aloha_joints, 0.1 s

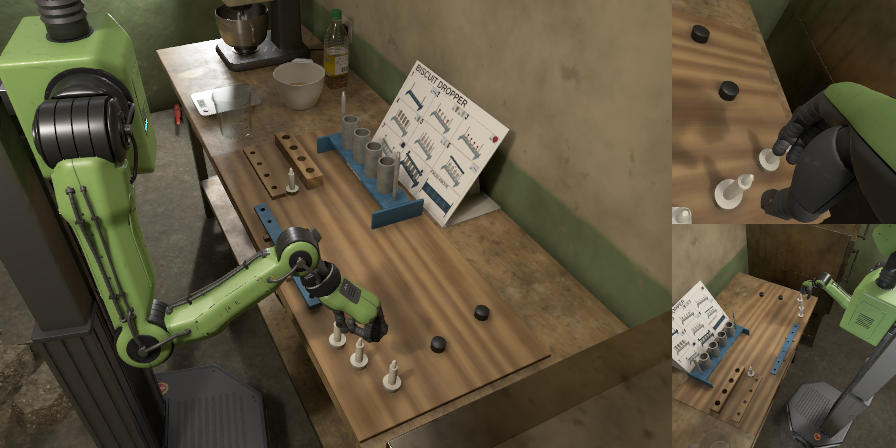R joints -1 19 120 -86 32, 456 -275 138, 0 0 -100, 90 -44 0, 33, tips 15 23 125, 24 71 125, 7 71 125, -10 40 66. Torso joints 887. Base. Camera 290 -888 969, 15 73 -66, 98 -20 0
[-0.019, 0.329, 2.095, -1.506, 0.559, 0.35, 0.015, 0.023, 0.125, 0.024, 0.071, 0.125, 0.007, 0.071, 0.125, -0.010, 0.040, 0.066, 0.887, 0.000, 0.000, 0.000]

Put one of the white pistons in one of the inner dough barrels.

[-0.019, 0.319, 2.081, -1.487, 0.543, 0.35, 0.015, 0.022, 0.125, 0.024, 0.071, 0.125, 0.007, 0.071, 0.125, -0.010, 0.040, 0.066, 0.887, 0.000, 0.000, 0.000]
